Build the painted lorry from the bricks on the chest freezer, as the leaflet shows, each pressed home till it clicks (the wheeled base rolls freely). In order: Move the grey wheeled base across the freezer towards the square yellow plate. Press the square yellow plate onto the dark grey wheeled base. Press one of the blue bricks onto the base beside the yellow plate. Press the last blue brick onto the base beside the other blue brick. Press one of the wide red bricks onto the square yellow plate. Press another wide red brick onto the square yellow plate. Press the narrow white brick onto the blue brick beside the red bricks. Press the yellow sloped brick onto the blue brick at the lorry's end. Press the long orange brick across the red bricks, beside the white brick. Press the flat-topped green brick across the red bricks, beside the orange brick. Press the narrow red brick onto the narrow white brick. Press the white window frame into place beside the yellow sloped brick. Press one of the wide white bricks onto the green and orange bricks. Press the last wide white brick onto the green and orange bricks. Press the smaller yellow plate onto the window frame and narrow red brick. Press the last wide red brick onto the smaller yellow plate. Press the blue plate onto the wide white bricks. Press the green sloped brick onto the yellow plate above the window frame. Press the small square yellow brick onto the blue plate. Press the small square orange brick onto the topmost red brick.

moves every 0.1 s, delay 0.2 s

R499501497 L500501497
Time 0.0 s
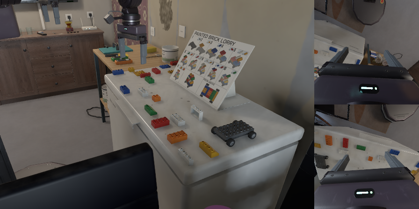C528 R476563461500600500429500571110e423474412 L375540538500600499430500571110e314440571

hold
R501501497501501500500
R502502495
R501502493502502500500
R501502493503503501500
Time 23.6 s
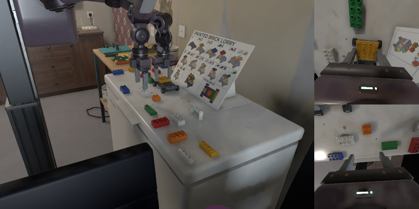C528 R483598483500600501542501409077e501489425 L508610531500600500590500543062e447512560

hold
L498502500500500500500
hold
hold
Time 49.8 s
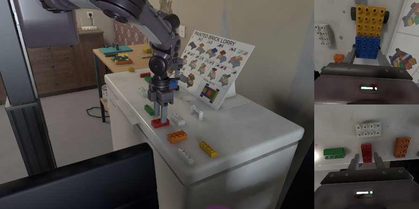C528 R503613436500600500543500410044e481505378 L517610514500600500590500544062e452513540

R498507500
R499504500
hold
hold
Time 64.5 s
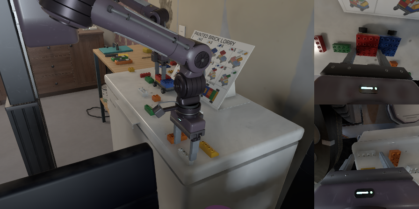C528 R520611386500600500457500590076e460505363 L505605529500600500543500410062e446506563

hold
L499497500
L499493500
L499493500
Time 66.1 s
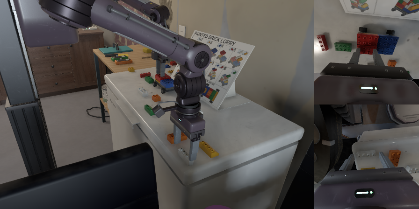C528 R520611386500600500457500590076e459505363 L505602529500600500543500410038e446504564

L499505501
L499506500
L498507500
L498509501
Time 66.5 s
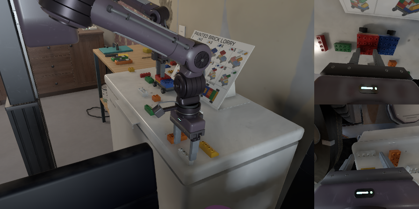C528 R520611386500600500457500590076e459505363 L505603529500600500543500410038e446505564

L498511501
L498513501
L498514502
L498512502
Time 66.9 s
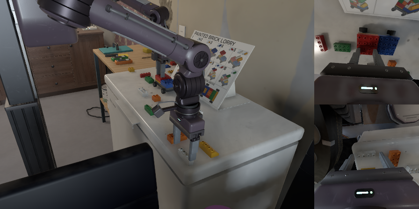C528 R520611386500600500457500590076e460505363 L505603529500600500543500410038e446505563

hold
hold
R501503501 L498508502e501498497
R502507501 L498504502
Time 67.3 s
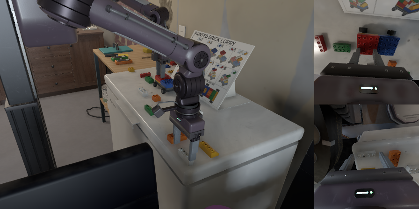C528 R520611386500600500457500590076e460505363 L505604529500600500543500410038e446505563

R502510501 L498501502
R501510501 L498498501
R499509501 L498496501
R498507500499500499475 L498496500
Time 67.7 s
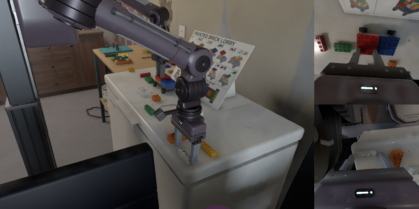C528 R521614386500600500457500590076e462506364 L505604530499600500543500410038e446504563

R498505500
R498503500500500500500
R499502500 L498501500
hold
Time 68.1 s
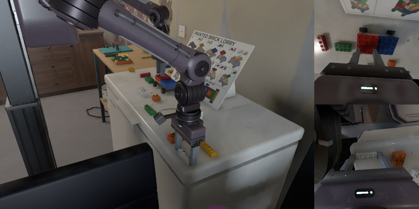C528 R521617386500600500457501590072e463506364 L505602529500600500543500410038e446503563

hold
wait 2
R499497501 L497499503
R498492504500499500500 L495498508500500500538
R498482512500496500500 L490495519
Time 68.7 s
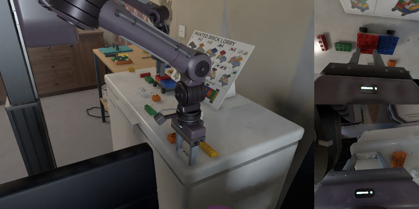C528 R521617386500600500457500590062e463506364 L505602529500600500543500410038e446503563

R497473522500493500500 L484493532
R497473537500489500500 L477492546
R496478549500484500500 L472494555
R496486557500481500500 L471497558
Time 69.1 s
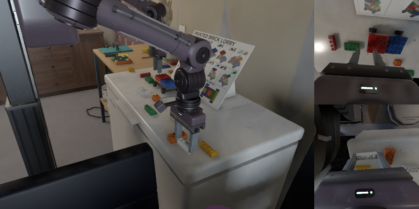C528 R521608393500600500450500587062e461506363 L500600539500600500543500410046e442501571

R496492561500480500500e531497519 L473500555e468490531
R496495562500479500500e536496524 L477501546
R497494562500479500500e537496529 L482500536500501500500
R495495562500480500500e537496533 L487501522
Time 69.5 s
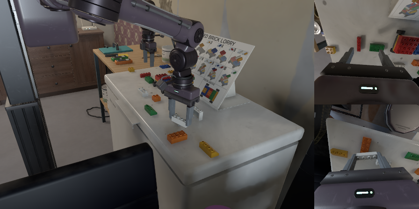C528 R519602419500600500427501569062e470505368 L488598564500600500543500410076e428497588

R495494563501480500500e537496537 L493500511
R495495563501479500500e534495542
R495495562500479500500
R496494562500480500500 L499501500
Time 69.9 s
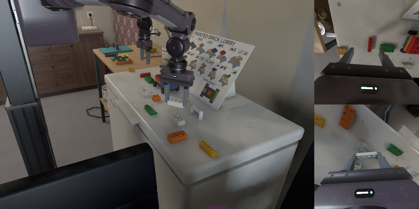C528 R518600443500600500411500546062e485504382 L484598572500600500542500409076e421496593

R496495563500479500500
R496496563500479500500e522496556
R495498563501480500500e516489560
R495499563501480500500e510486564
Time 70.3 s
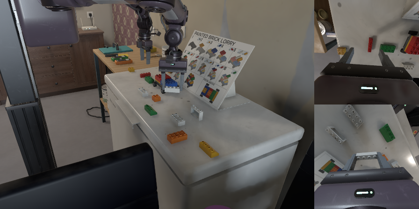C528 R516597474500600499401500512062e498503404 L484598572500600500542500409076e421496593

R496500562500479499500
R496501561500480499500
R495504557501481500500
R496507547501484500500
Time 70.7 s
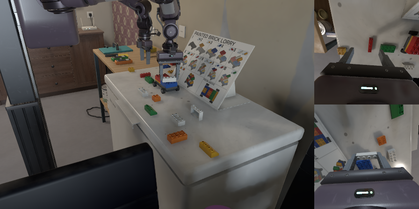C528 R514597501500600499402500480062e502499431 L484598573500600500542500409076e420497593

R497509534501488500500
R498508520501493500500
R499506508500497499500
R500505501500499499500
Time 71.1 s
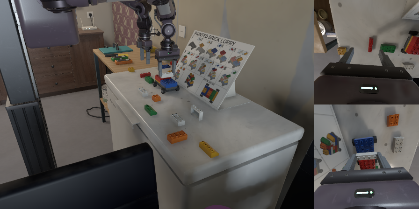C528 R513599521500600500409500460062e499502452 L483598573500600500542500409076e420497593

R500504499
R499503499
R499503499
hold
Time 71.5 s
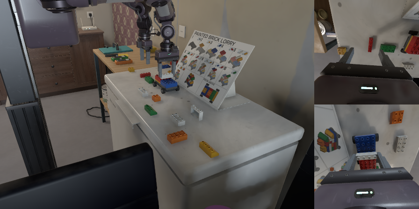C528 R513601522500600500409500458062e498503455 L483598573500600500542500409076e420497593

hold
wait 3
R500500497e499496502 L500500498
hold
R499501497
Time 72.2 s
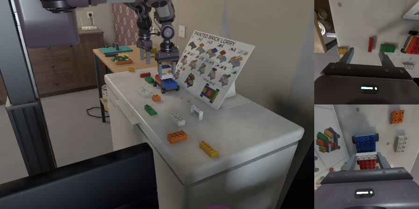C528 R513602522500600500409500458062e498503455 L483598573500600500542500409076e420497593

hold
hold
hold
hold
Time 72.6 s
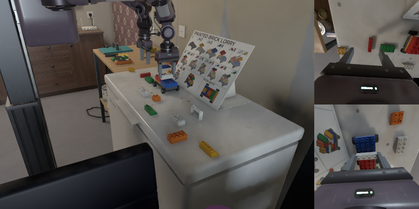C528 R513602521500600500409500458062e498503455 L484598572500600500542500409076e421496593

hold
R500501500
R500502500500499500500
R500503499
R499503499
hold
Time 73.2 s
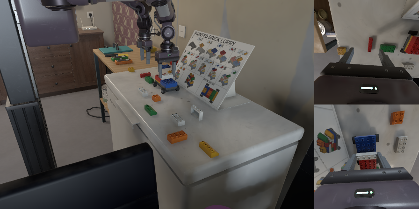C528 R513602522500600500409500458062e498503455 L484598572500600500542500409076e421496593

R499502500
hold
R499502499
R499502499
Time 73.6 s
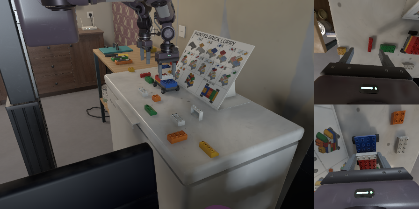C528 R513603522500600500410500457062e498503456 L484598572500600500542500409076e421496593

R499503499
R499505499
R499507498
R500509498
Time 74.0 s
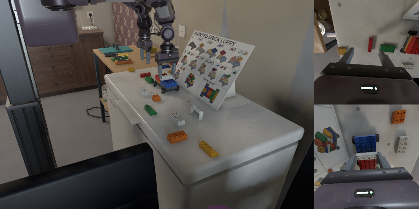C528 R513603522500600500410500457062e498504456 L484598572500600500542500409076e421496593

R500510498
R500510498 L500501499
R500511498
hold
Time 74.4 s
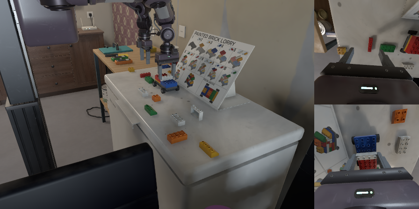C528 R513604522500600500410500457062e498504456 L483598572500600500542500409076e421496593

hold
R500507497
R500503497
R500501498
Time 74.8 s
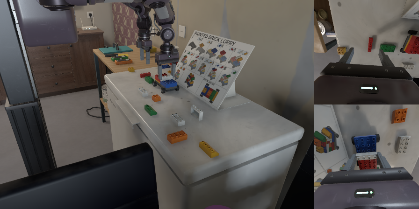C528 R513604522500600500410500457062e498505457 L483598572500600500542500409076e421496593

R499501498500500500513
hold
R499500499
hold
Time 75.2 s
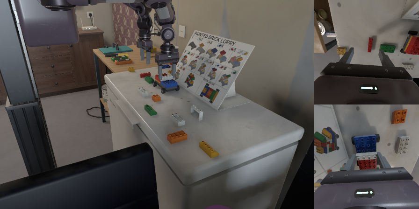C528 R513604522500600500410500457062e498504456 L484598572500600500542500409076e421496593

hold
hold
hold
hold
hold
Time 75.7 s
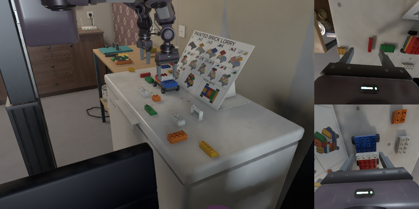C528 R513604522500600500410500457075e498504456 L484598572500600500542500409076e421496593

hold
R499497498
R499492498
R500484496500499500500
R501478492500498500500
R503482481500494500500
R505490468500489500500e506484472
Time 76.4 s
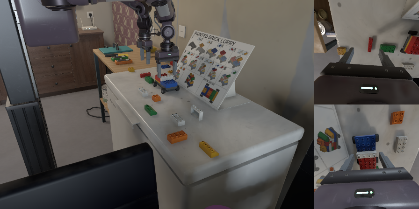C528 R513600522500600500410500457075e498502455 L484598572500600500542500409076e421496593

R509496454500484500500
R511499443500481500500
R512501437500479500500
R512501437500478500500
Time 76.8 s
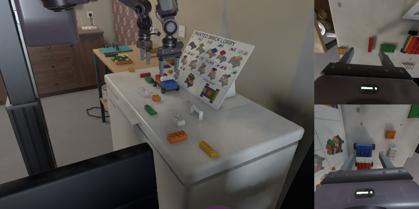C528 R515594512500600500416500446075e501496442 L484598572500600500542500409076e421496593

R512501437500478500500e493488452
R512501436499477500500
R512501437499477500500e487499451
R512501438500478500500e485507453
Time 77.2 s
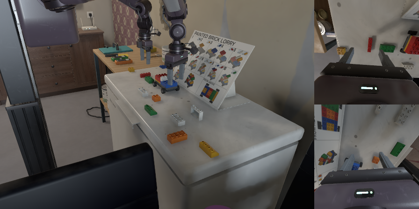C528 R521594485501600501437501422075e500492418 L484598572500600500542500409076e421496593

R511501437500478501500e481509453
R512501437499477500500e479508458
R512502436499477499500e478507464
R512503437500477500500e478510468
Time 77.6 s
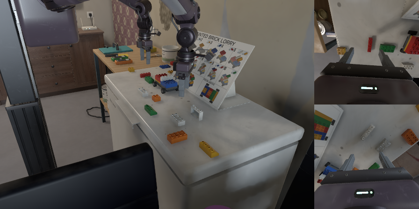C528 R527594458500600501467501406075e493493396 L484598572500600500542500409076e421496593

R512507438500477500500
R512515438499478499500
R512523440499478499500e487512485
R511527443500479500500e492514491
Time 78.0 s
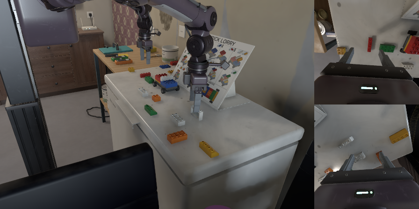C528 R533595429500600501501501400075e483498380 L484598572500600500542500409076e421496593

R509526452500482500500
R506522464499486499500
R503515478499491499500
R501507490500496500500e503505503
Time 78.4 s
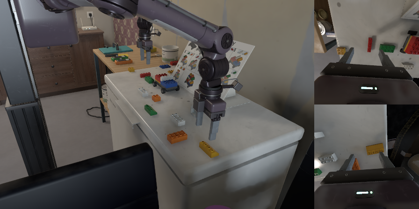C528 R539607401500600501535501406075e478503375 L484598572500600500542500409076e421496593

R500502497
hold
hold
hold
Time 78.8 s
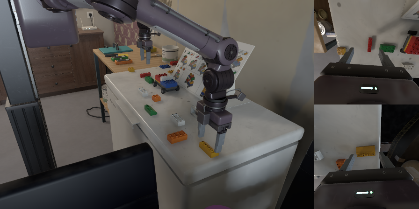C528 R540611395499600500542501409075e478505375 L484598572500600500542500409076e421496593

hold
R498500502
R498500503
hold
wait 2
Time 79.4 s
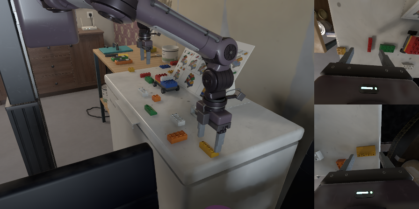C528 R540611395500600500542500409075e478505375 L484598572500600500542500409076e421496593

R499504501500499499500
R500507502
R500510502500499500500
R500512501
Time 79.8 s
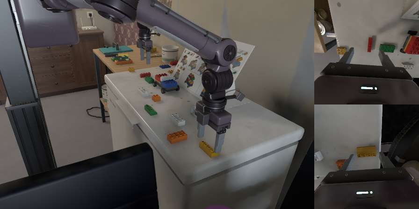C528 R540612395500600500543500410075e478505375 L484598572500600500542500409076e421496593

R499511501
R498509500499500499476
R499505500
R499503501500500500500
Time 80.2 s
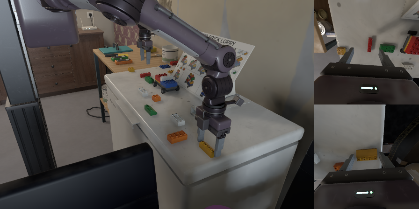C528 R541617396500600500543500410075e480506377 L484598572500600500542500409076e421496593

hold
hold
R499500500
hold
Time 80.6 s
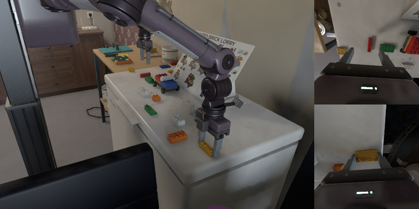C528 R541618396500600500543500410063e481507378 L484598572500600500542500409076e421496593

hold
hold
R498496501
R498491503500501500500
R497480511500504500500
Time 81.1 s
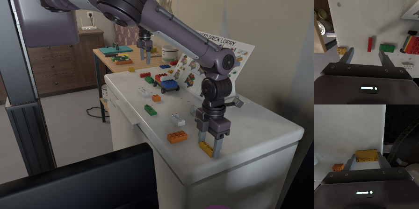C528 R541618396500600500543500410062e481507378 L484598572500600500542500409076e421496593

R495469521500508500500
R491463535500513500500
R489465547500518500500
R488475555500521500500
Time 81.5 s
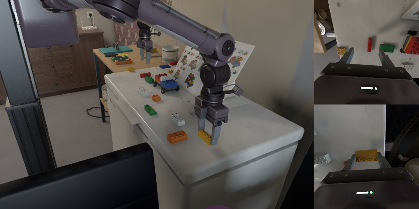C528 R539607402501600500535500406062e479505376 L484598572500600500542500409076e421496593

R487487560500522501500
R487496562500523501500e524495525
R487500562500524500500e525496529
R487500562500524500500e526499532
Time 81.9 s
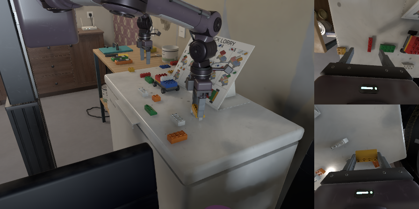C528 R534598427500600500504500400062e482503379 L484598572500600500542500409076e421496593

R486500561500524500500e525502535
R486500561501524500500e522502539
R486500561501524500500e521503542
R487500562500524500500e518503548
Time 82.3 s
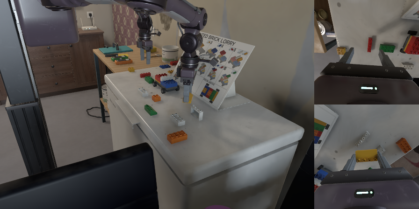C528 R530598450500600499473499404062e492503393 L484598572500600500542500409076e421496593

R487501562500524500500e517498553
R487500561500524500500e513492556
R487499560501524500500e509493557
R487502559501523500500e504501556 Le501498499
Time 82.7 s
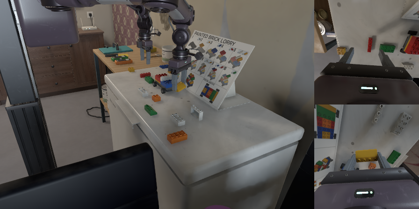C528 R523598481500600500437500422062e500504413 L484598572500600500542500409076e421496593

R488505556501522499500e499500555 Le501501499
R490507545500518499500e497502547
R493507534500514500500e495505537
R495509519500509500500
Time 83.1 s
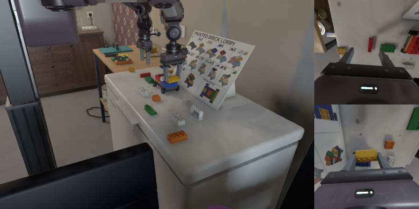C528 R518599506500600500415500448062e502503437 L484598572500600500542500409076e421496593

R497506508501504500500
R499504502
R500504499
R500504498
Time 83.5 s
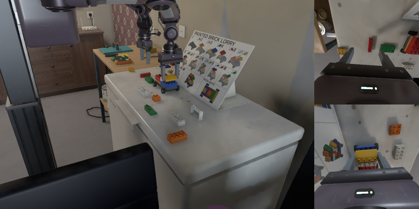C528 R516602514500600500409500458062e501505447 L484598572500600500542500409076e420496593

R499503499
hold
hold
hold
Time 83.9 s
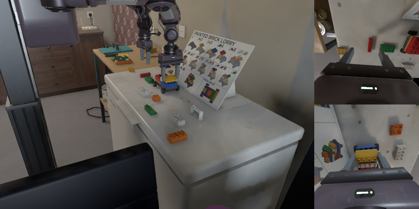C528 R516603514500600500409500458062e501506447 L484598572500600500542500409076e421496593

hold
R499501498
R500501497
hold
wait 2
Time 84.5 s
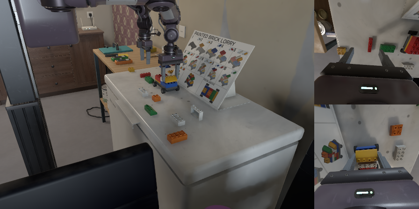C528 R516603514500600500409500458062e501506447 L484598572500600500542500409076e421496593

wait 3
R499501498
R500502498500499500500
hold
R499502499
hold
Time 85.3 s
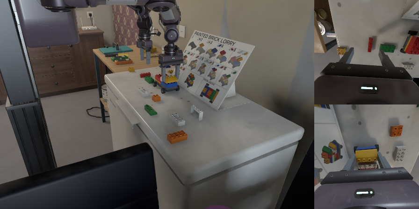C528 R517603514500600500410500457062e501506447 L484598572500600500542500409076e421496593

R499502499
R499503499
R499503499
R499505499
